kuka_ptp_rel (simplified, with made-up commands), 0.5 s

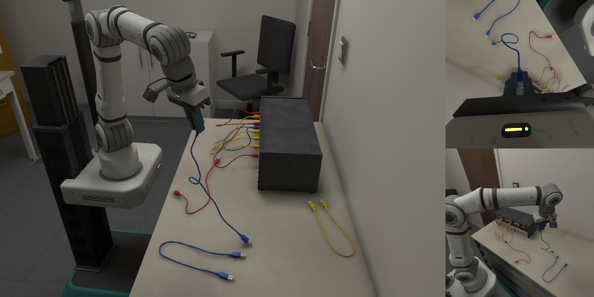R joints 44 9 84 15 88 84, 440 -279 335, 17 20 -96, -79 62 -1, 12. Torso joints 370. Base. Camera 629 -1067 745, -13 85 -51, 99 15 -1

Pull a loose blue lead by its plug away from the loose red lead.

PTP_REL {A1 1.56, A2 3.21, A3 -18.41, A4 21.44, A5 15.33, A6 7.92}
GRIP(0.0)
